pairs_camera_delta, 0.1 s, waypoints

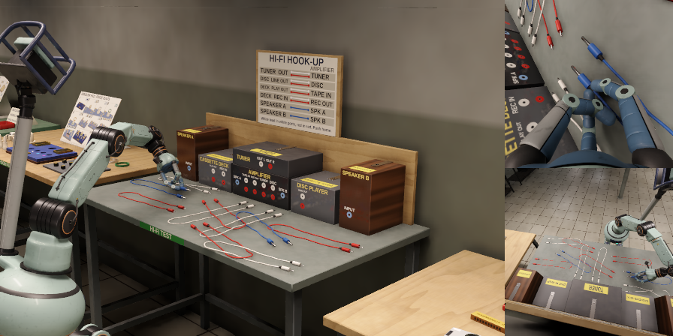R -289 72 2659, 53 80 -29, -52 57 63, 16, tips 0 28 102, 10 6 146, -7 4 143. Base. Camera 745, 0 -97 -24

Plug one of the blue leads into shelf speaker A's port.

position x=+0 y=+0 z=+0 rotation rx=-0.1 ry=+0.0 rz=+0.0 grip=-15 thumb thumb_x=+0 thumb_y=-1 thumb_z=-3 index index_x=-11 index_y=-5 index_z=-6 middle middle_x=+11 middle_y=-5 middle_z=-6 | base forward=+0 left=+1 turn_left=+0.0
